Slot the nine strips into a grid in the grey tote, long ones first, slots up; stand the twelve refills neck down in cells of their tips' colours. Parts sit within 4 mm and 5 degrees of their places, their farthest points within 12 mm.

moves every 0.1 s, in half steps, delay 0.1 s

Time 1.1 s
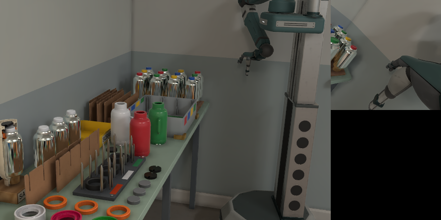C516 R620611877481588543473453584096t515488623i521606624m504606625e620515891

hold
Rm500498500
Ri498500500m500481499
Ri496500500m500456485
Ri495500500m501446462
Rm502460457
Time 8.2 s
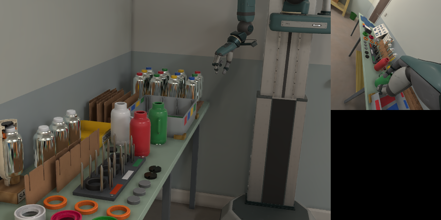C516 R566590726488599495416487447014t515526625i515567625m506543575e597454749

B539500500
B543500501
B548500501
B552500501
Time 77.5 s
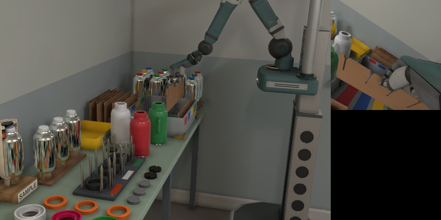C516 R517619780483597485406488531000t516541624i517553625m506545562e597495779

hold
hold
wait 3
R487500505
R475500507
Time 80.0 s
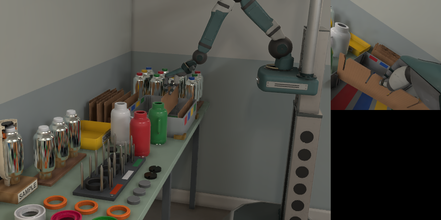C516 R510633782483597485406488531000t516541624i517553625m506545562e583507781

R501556502
R500544500
R500530500
R503522501
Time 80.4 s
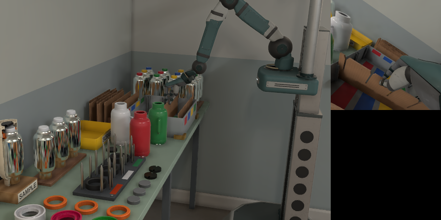C516 R510644782483597485406488531000t516541624i517553625m506545562e577514781

R501518502
hold
R500502500
R500502500501500497500
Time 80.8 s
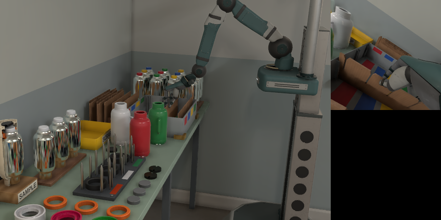C516 R510646782482597485406488531000t516541624i517553625m506545562e575516781

hold
R500502500500500500500
Rt504528486
hold
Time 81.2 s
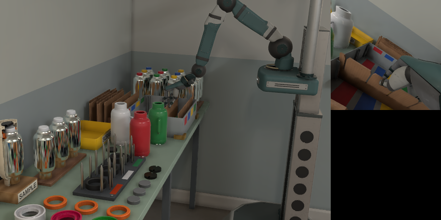C516 R510646782483597486406488531000t516541624i517553625m506545562e576516781

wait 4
Rt502515494i503483492
Rt500499500i500499500
Rt500498500i500502500
Rt500497500i500503500
hold
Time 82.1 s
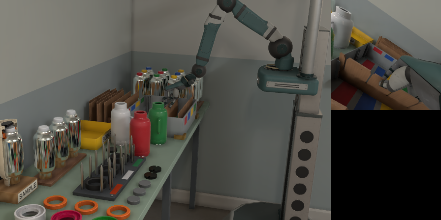C516 R510647782483598486406488531000t516538624i516556625m506545562e575516781

hold
R501492502m500500501
R500480500t500499500i500501500m500499505
R497464503t500498500i500502500m500499504
